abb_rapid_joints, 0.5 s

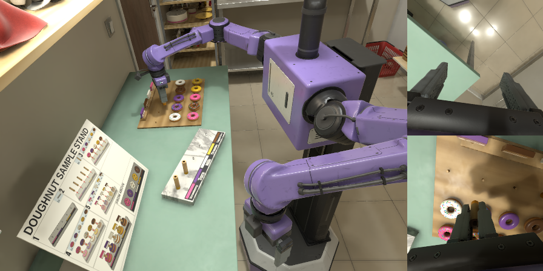R joints 98 65 80 93 -54 -105 -132, 529 -372 96, 0 0 -100, 20 -98 0, 15. L joints 32 125 146 127 89 90 -172, 334 440 171, 0 0 -100, -34 94 0, 94. Torso joints 773. Base. Camera 473 741 780, -7 -76 -65, -98 18 -10
T_ROB_R: MoveAbsJ [97.7,65.3,79.7,92.8,-54.3,-104.6,-131.7], vmax, fine, tool0;
T_ROB_R: g_MoveTo 15.5;
T_ROB_L: MoveAbsJ [31.5,125.1,146.4,126.7,89.3,89.9,-172.4], vmax, fine, tool0;
T_ROB_L: g_MoveTo 94.0;
Set_torso [773.2];
Set_base [0.0,0.0,0.0];

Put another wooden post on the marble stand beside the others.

T_ROB_R: MoveAbsJ [97.0,54.4,81.2,105.6,-54.5,-104.0,-139.0], vmax, fine, tool0;
T_ROB_R: g_MoveTo 9.5;
T_ROB_L: MoveAbsJ [31.6,125.2,146.4,126.7,89.3,90.0,-172.5], vmax, fine, tool0;
Set_torso [772.1];
